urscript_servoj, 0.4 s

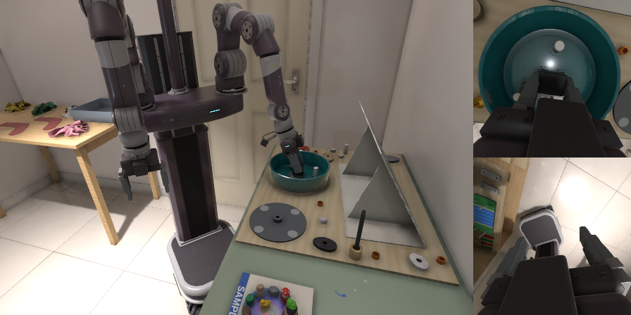R joints 10 23 32 116 0 10 0, 346 -237 935, 0 0 -100, -17 -98 0, 94. L joints 11 2 89 75 -108 12 141, 373 293 865, 25 25 -94, 71 -71 0, 45. Torso joints 786. Base. Camera 1044 -270 1367, -80 37 -47, 45 89 -6
servoj([0.1680, 0.3942, 0.5567, 2.0245, -0.0010, 0.1669, 0.0077]) # right
rq_move(0) # right
servoj([0.1904, 0.0382, 1.5590, 1.3077, -1.8889, 0.2078, 2.4632]) # left
rq_move(133) # left
set_torso([0.786])
set_base([0.000, 0.000, 0.0000])

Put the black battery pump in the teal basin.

servoj([0.1674, 0.3946, 0.5567, 2.0240, -0.0019, 0.1669, 0.0091]) # right
servoj([0.1905, 0.0589, 1.5982, 1.2490, -1.8999, 0.2086, 2.4739]) # left
rq_move(160) # left
set_base([0.000, 0.000, 0.0003])
